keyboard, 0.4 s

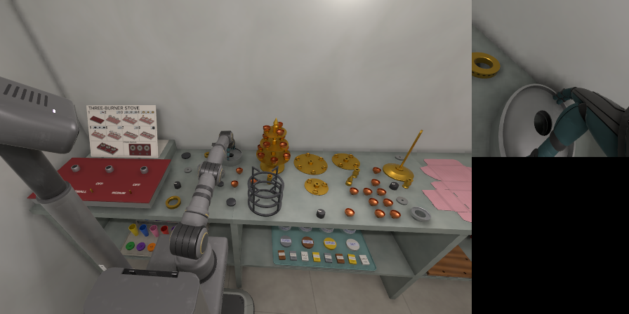R -66 778 1031, -1 100 -2, 21 2 98, 81, tips 13 -19 99, 17 97 99, 3 98 101. Base. Camera 1678, -3 61 79, 100 4 0

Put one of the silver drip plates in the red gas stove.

> r1 s1
